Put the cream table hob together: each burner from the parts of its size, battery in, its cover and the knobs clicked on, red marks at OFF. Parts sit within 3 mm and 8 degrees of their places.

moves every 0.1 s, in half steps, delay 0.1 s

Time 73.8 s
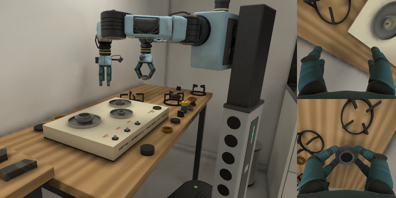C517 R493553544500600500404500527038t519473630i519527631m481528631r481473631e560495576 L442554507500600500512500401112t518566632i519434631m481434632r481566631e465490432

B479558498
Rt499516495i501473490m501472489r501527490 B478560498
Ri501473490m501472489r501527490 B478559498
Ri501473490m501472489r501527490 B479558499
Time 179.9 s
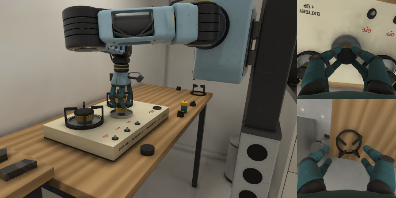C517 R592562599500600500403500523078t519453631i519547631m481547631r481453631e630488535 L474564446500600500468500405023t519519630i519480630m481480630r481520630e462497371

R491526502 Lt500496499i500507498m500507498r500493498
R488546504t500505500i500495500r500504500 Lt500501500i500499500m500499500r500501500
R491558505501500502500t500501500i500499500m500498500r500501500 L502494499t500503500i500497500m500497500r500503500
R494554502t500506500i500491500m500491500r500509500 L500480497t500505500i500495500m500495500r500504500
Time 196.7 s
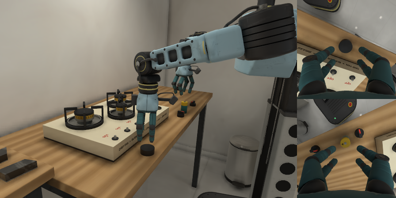C517 R545562501500600500426500433049t518467631i519533631m481533631r481468631e574500572 L500572397500600500494500400056t518536631i519464631m481463631r481536631e558496350

hold
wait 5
L502496503
hold
hold
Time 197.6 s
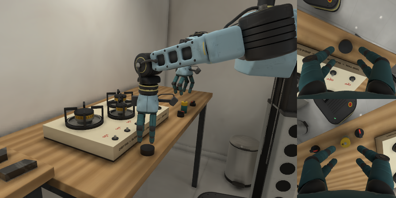C517 R545562501500600500426500433050t518467631i519533631m481533631r481467631e574500572 L500572397500600500494500400056t518536631i519464631m481463631r481536631e558496350

L502498503
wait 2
L503500500499498498500
R502508503t500502500i500497500m500497500r500503500
R502520506t500508499i500487498m500487498r500513498
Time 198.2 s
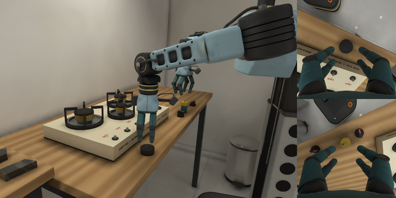C517 R545562501500600500426500433050t518467631i519533631m481533631r481468631e574500572 L500572397500600500495500400056t518536631i519464631m481463631r481536631e557496350

R503538508498502501500t500503500i500495500m500496500r500505500
R503554508t500510498i500485497m500485497r500515497
R502558506t500499501i500503501m500503501r500497501
R504552505r500495501
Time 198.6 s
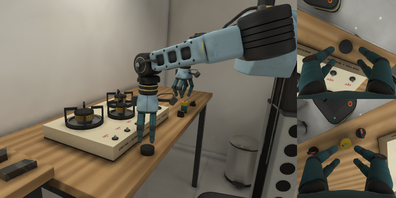C517 R545569502500600500425500434030t518475630i519522630m481522629r481479630e575504572 L500573397500600500495500400056t518536631i519464631m481463631r481536631e557496350

R504536502
R503520500500500500500
hold
hold
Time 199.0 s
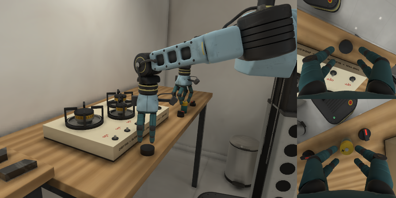C517 R545575503500600500425500434040t518472631i519528631m481528631r481472631e575506572 L500573397500600500495500400056t518536631i519464631m481463631r481536631e557496350

hold
Rt500506500i500494500m500494500r500506500
Rt500512500i500488500m500488500r500512500
Rt500512500i500488500m500488500r500512500
Rt500502499i500497499m500497499r500503499
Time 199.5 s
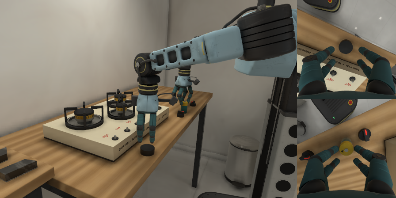C517 R545575503500600500425500434029t518478632i519523632m481521631r481479631e575506572 L500573397500600500495500400056t518536631i519464631m481463631r481536631e557496350

Rt500508496i500486494m500490495r500510495
Rt500515493i500475489m500481491r500519491 L501498502
Rt500518492i500472487m500478489r500522489
Rt500520493i500470487m500483492r500517492
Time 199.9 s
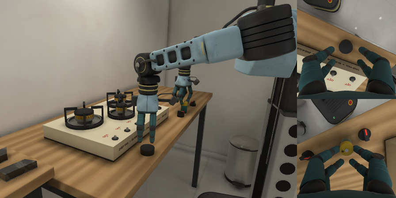C517 R545575503500600500425500434027t518479630i519522631m481507626r481493626e575506572 L500573397500600500495500400056t518536631i519464631m481463631r481536631e557496350

Rr500512494
Ri500469486
Rm500489494
hold
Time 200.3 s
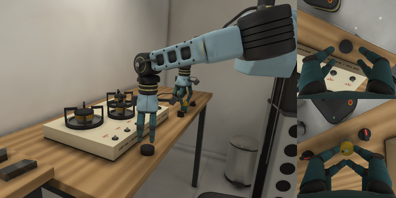C517 R545575503500600500425500434026t518480630i519522631m481506625r481494626e575506572 L500573397500600500495500400056t518536631i519464631m481463631r481536631e557496350

R501494502
R501480502
R499464498e494476502
R487442490e485470494
R473426481
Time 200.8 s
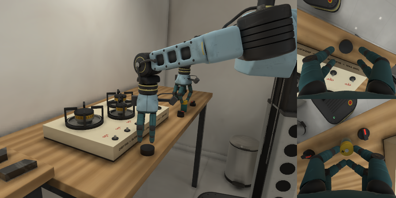C517 R545572502500600500425500434026t518480630i519522631m481506625r481494626e574503572 L500573397500600500495500400056t518536631i519464631m481463631r481536631e557496350

R449426466 L503498500
R429436451
R415446442
R411454437
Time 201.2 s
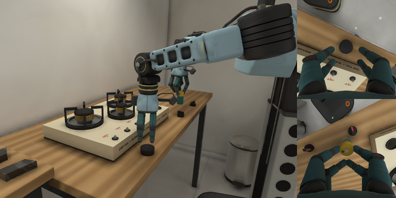C517 R535560496500600500425500434026t518480630i519522631m481506625r481494626e566499563 L500572397500600500495500400056t518536631i519464631m481463631r481536631e557495350

R408460437
R407466435
R409470439
R415476442
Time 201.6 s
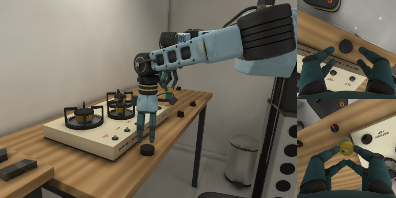C517 R518553485501600500425501434026t518480630i519522631m481506625r481494626e557497548 L500572397500600500495500400056t518536631i519464631m481463631r481536631e557495350

R434490455
R454504470
R476508486
hold
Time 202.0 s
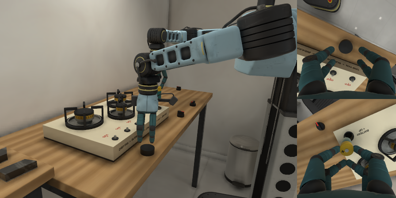C517 R507552477501600500425501434026t518480630i519522631m481506625r481494626e554496537 L500573397500600500495500400056t518536631i519464631m481463631r481536631e557495350

hold
hold
R503498500
hold
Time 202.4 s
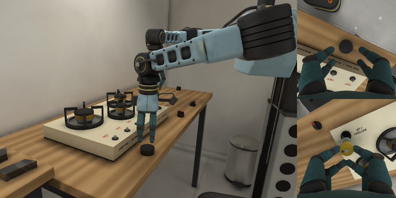C517 R506552477500600500425500434026t518480630i519522631m481506625r481494626e554497537 L500572397500600500495500400056t518536631i519464631m481463631r481536631e557495350

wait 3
R509510495e498500494 L505512504t500495500i500505500m500505500r500495500
R514524489e498508491 L507528502
R516534488e499512493 L510548503m500505500
R514538489 L508558501t500495500i500508499m500508499r500492499
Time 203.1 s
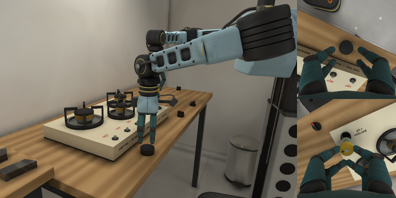C517 R507555475500600500425500434026t518480630i519522631m481506625r481494626e554497536 L501575397500600500495500400048t518532631i519468631m481467631r481533632e557497351

R509534495 L507556502t500499500i500501500m500501500r500498500
R506530501 L504544502
R504532502 L503526500m500498500r500502500
R504536502
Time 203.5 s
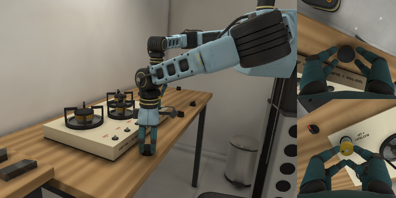C517 R509561474500600500425500434026t518480630i519522631m481506625r481494626e554500536 L501585397501600500495500400044t518530631i519470631m481470631r481530631e555499352

R504540502
R503540500
R503536500
R501528502
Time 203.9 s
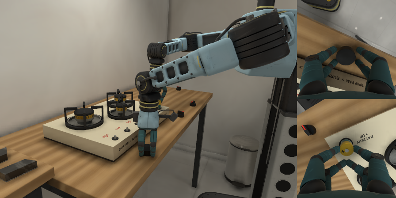C517 R509569474500600500425500434026t518480630i519522631m481506625r481494626e555504535 L502586397500600500495500400045t518531631i519469631m481469631r481531631e555499352

R503516500
hold
hold
R501500502
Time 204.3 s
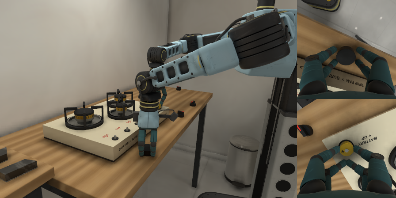C517 R509572474500600500425500434026t518479631i519521631m481506625r481494626e555505535 L502586397500600500495500400045t518531631i519469631m481469631r481531631e555499352

hold
hold
Rt500510497i500484494m500494497r500506497 Lt500488500i500512500m500512500r500488500
Rt500499500i500499500m500501500r500501500
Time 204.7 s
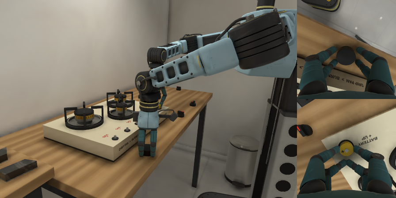C517 R509572474500600500425500434027t518479631i519522631m481506626r481494626e555505535 L502586397500600500495500400040t518528631i519472631m481471631r481529631e555499352

Rt500498500i500502500m500502500r500498500 Lt500489500i500512500m500512500r500488500
Rt500496500i500504500m500504500r500496500 Lt500497499i500507498m500507498r500493498
Rt500490500i500510500m500515503r500484503 Lt500490495i500518493m500518493r500482493
Rt500487500i500512500m500521504r500479504 Lt500483492i500528487m500528487r500472487
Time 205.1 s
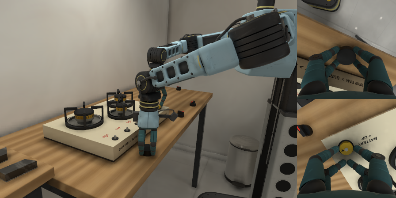C517 R509572474500600500425500434037t518473631i519526631m481512627r481489627e555505535 L502586397500600500495500400029t518522631i519477631m481477631r481523632e555499352

Rt500493500i500507500m500519504r500480504 Lt500482493m500528488r500471487
Rm500513502r500486502 Lt500484494m500527488
Rm500508501r500492501 Lr500473488
hold
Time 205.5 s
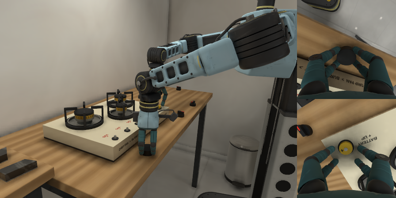C517 R509572474500600500425500434051t518466631i519533631m481531630r481469630e555505535 L502586397500600500495500400026t519521630i519479631m481478631r481522631e555499352

hold
R503496500
Rr500499500
hold
R502488503
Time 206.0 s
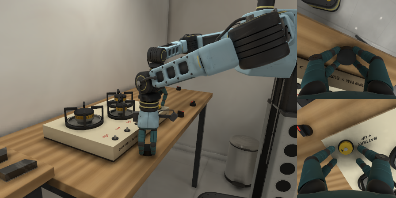C517 R509571474500600500425500434051t518466631i519533631m481533631r481467631e555505535 L502586397500600500495500400026t519521630i519479631m481478631r481522631e555499352

R505472506
R509460521500504500500 L504486502
R517458542500510500500 L504466502
R527464570499518498500e517478571 L503438508e505478494
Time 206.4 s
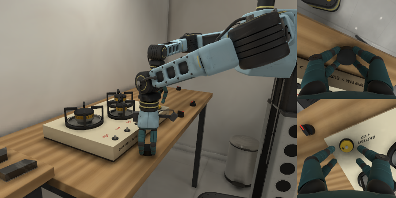C517 R509567476500600500424500435051t518466631i519533631m481533631r481467631e555503539 L502585397500600500495500400026t519521630i519479631m481478631r481522631e556499352

R536474599499526498500 L504410515
R542482617499530498500 L505402536
R547488626500532500500 L509416567
R548488627502532499500 L511438595
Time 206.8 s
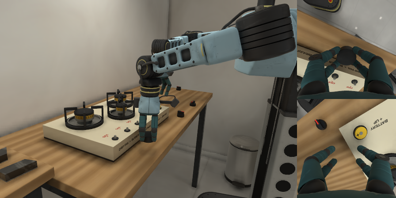C517 R515562492500600499416499446051t518466631i519533631m481533631r481467631e562500557 L502570401500600500495500400026t519521630i519479631m481478631r481522631e556495351

R545488627502532499500 L513458619
R545488627500532497500e574484589 L515470630
R546490629500532497500 L516478635i501526488m501526488r501472487e426500575
R548490627502534499500 L517484636e426496585
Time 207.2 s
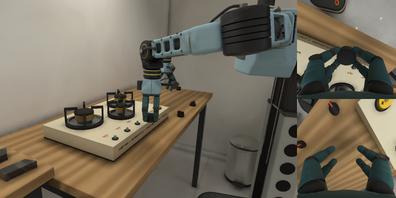C517 R523560514499600499407499463051t518466631i519533631m481533631r481467631e575498574 L504563421500600499495499400026t519521630i519479631m481478631r481522631e545495361

R548488627502534499500 L517486636
R548488627502534499500 L517488636
R548488627500532497500 L517488636
R547488626500532497500 L516488635
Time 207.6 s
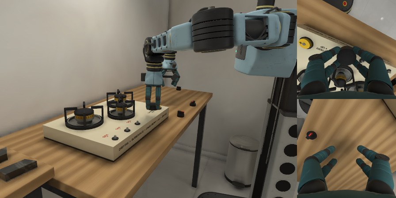C517 R530558536499600499402499483051t518466631i519533631m481533631r481467631e593496585 L506561445501600499495499400026t519521630i519479631m481478631r481522631e533495377

R547490626502532499500 L516490632e458502616
R547490626502532499500 L514498613i501526488m501526488r501472487e470502604
R546488624502532499500 L511508585i501526488m501526488r501472487
R547486623502532499500 L508514552i501526488m501526488r501472487
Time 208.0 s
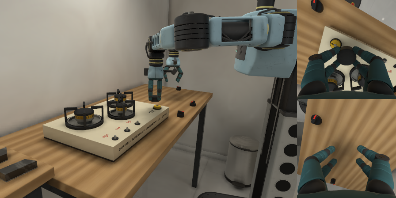C517 R538557558500600499400500502051t518466631i519533631m481533631r481467631e610494590 L508560467501600499495499400026t519521630i519479631m481478631r481522631e528495395

R546486621502532499500 Li501526488m501526488r501472487
R546486621502532499500 Li501526488m501526488r501472487
R546486621502532499500 L502500499i502526488m502526488r502472487
R547488623503532500500 Li502526488m502526488r502472487
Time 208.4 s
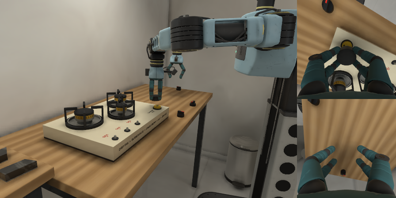C517 R546554580500600499402500521051t518466631i519533631m481533631r481467631e623493591 L509562472501600499495499400026t519521630i519479630m481478630r481522631e527496398

R547488623503532500500 Li502526488m502526488r502472487
R546488624502534499500 Li502526488m502526488r502472487
R544486623502534499500 Li502526488m502526488r502472487
R545488620502532499500 Li502526488m502526488r502472487
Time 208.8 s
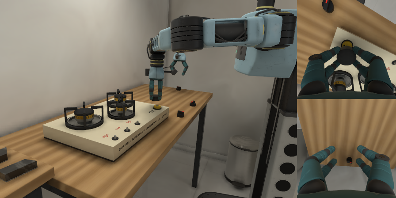C517 R554553602500600499408501540051t518466631i519533631m481533631r481467631e630492591 L509562472500600500495500400026t519521630i519479630m481478630r481522631e527496398

R545488617503530500500 Lt499485495i502526489m502526489r502472487
R540488603503526500500 Li502526489m502526489r502472487
R530490581503522500500 Li502526488m502526488r502472487
R519494551503514500500 Li502526488m502526488r502472487
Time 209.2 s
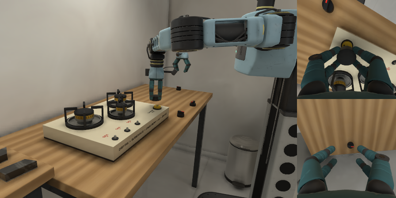C517 R561551622500600499417501555051t518466631i519533631m481533631r481467631e631491591 L509562472500600500495500400026t519521630i519479630m481478631r481522631e527496398

R508496524 Li502526489m502526489r502472487
Li502526489m502526489r502472487
Li502526489m502526489r502472487
R502498496500500500500 Li502526488m502526488r502472487
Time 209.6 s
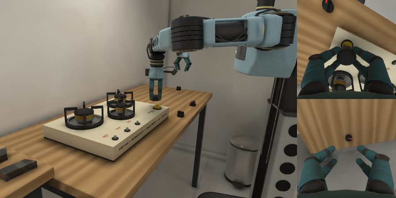C517 R562550627500600500419500559051t518466631i519533631m481533631r481467631e630491591 L509562472500600500495500400026t519521630i519479630m481478631r481522631e527496398

Li502526488m502526488r502472487
Li502526489m502526489r502472487
R502498499 Li502526489m502526489r502472487
Li502526488m502526488r502472487
L501500494i502526488m502526488r502472487
Lt498485495i502526488m502526488r502472487
L501500494i503526489m503526489r502472487
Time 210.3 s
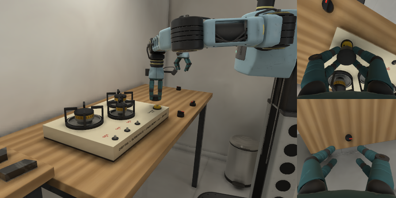C517 R562550627500600499419500559051t518466631i519533631m481533631r481467631e630491591 L509562471500600500495500400026t519521630i519479630m481478631r481522631e527496398

Li503526489m503526489r503472487
Lt499485495i503526489m503526488r503472487
Li503526489m503526488r503472487
Li503526489m503526488r503472487
L503502498i503526489m503526488r503472487
L512510499i503526489m503526488r503472487
L519520498i503526489m503526488r503472487
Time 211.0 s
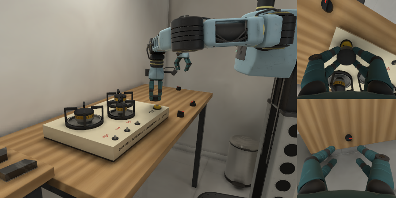C517 R562550627500600499419500559051t518466631i519533631m481533631r481467631e630491591 L509562471500600500495500400026t519521630i519479630m481478630r481522631e527497397

L519528498i503526489m503526488r503472487
L513532497i503526489m503526489r503472487
L507532499i503526489m503526489r503472487
L503528498i503526489m503526488r503472487
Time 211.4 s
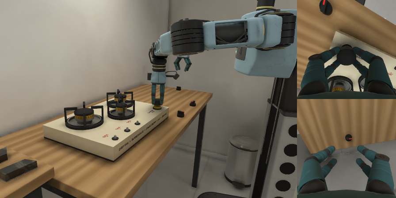C517 R562550627500600500419500559051t518466631i519533631m481533631r481467631e630491591 L512568471500600500495500400026t519521630i519479630m481478631r481522631e527499398

L503524498i503526489m503526488r503472487
L502522496i503526489m503526488r503472487
Li503526489m503526488r503472487
L500508497i503526489m503526489r503472487
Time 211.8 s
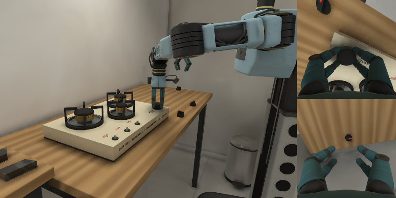C517 R563550627500600500419500559051t518466631i519533631m481533631r481467631e630491591 L512571471500600500495500400026t519521630i519478631m481478630r481522630e528501398

R500498497 Li503526488m503526488r503472487
Li503526488m503527488r503473487
Li503526488m503526488r503473487
L500506497i503526488m503526488r503473488
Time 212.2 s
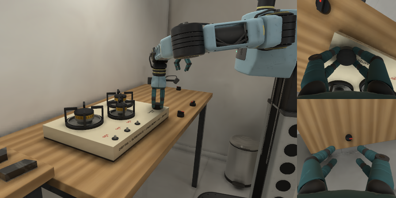C517 R563550627500600500419500559051t518466631i519533631m481533631r481467631e630491591 L512571471500600499495499400026t519521630i519478631m481478630r481522630e528501398

L500508497t499478491i502536480m502536480r502463480
L500514497t499476489i502539477m502539478r502461477
L500520497i502539477m502539477r502461477
L500524497i502539477m502539478r502461478
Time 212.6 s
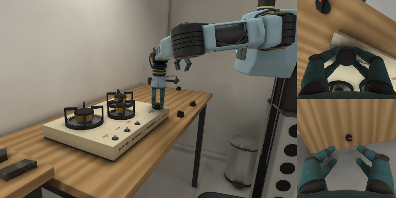C517 R563550627500600500419500559051t518466631i519533631m481533631r481467631e630491591 L512572471500600499495499400025t519520629i519478630m481478630r481521629e528501398

L500524497t500475488r500462479
hold
L502514499
L503506498
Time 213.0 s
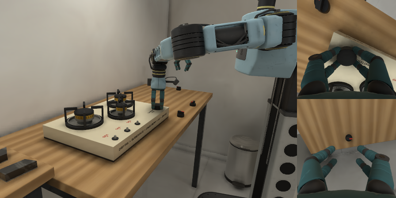C517 R563550627500600500419500559051t518466631i519533631m481533631r481467631e630491591 L512573471500600500495500400024t520520629i519480630m481479629r481522630e528502398

L503498498
L503492498
L503488498
hold
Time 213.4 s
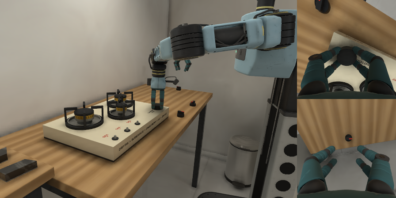C517 R562551627500600499419500559051t518466631i519533631m481533631r481467631e630491591 L512572471501600500495500400024t520520629i519479630m481479630r481522630e528502398

hold
hold
R506518501 L503494498t499487496i500521492m500521492r500478492
R506542505 L503498498t500501500i500500499m500500499r500500499
R506576511 Lt500502500i500498500m500498500r500502500
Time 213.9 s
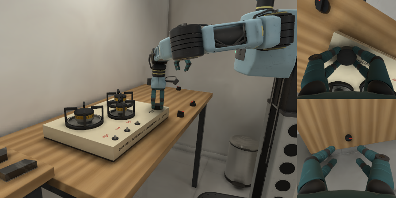C517 R562552627500600499419500559051t518466631i519533631m481533631r481467631e630492591 L512572471500600500495500400026t520521630i519479630m481479630r481523630e528502398

R507596512 L503496500t500503500i500497500m500497500r500503500
R505592509503500500500 L503480500t500510500i500490500m500490500r500509500
R504572505 L506462501500506500500t499513500i500487500m500488500r500511500e497478502
R503542500 L514452502500520500500t499511501i500490501m500490501r500510500
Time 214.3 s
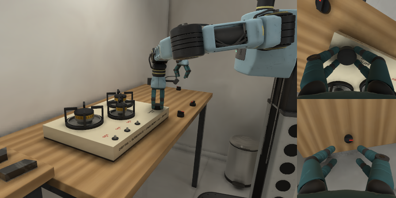C517 R563567629500600500419500559051t518466631i519533631m481533631r481467631e627494591 L512570472500600500495500400041t520529630i519472630m481472630r481530631e528500398

L522452506500538500500t499504501i500496501m500495501r500504501
L534468514500558500500m500499501
R502498499 L540482519500572500500r500499500
L546494523500580500500
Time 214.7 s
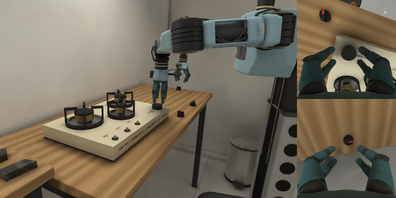C517 R563571630500600500419500559051t518466631i519533631m481533631r481467631e626494591 L516563473500600500471500404054t519535631i519465631m481465631r481536631e527497399

R502498499 L547498524500582500500
L548500523500582500500e497492525
L548500523500582500500
L548500523500582500500
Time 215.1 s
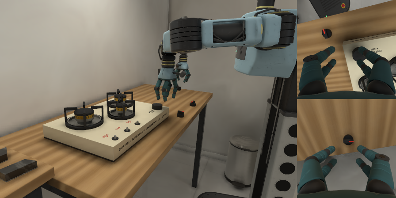C517 R563571630500600500419500559051t518466631i519533631m481533631r481467631e626494591 L524563478500600500429500430054t519535631i519465631m481465631r481535631e527496403

L548502523500582500500
L548506523500582500500
L547510522500582500500
L547512522500582500500
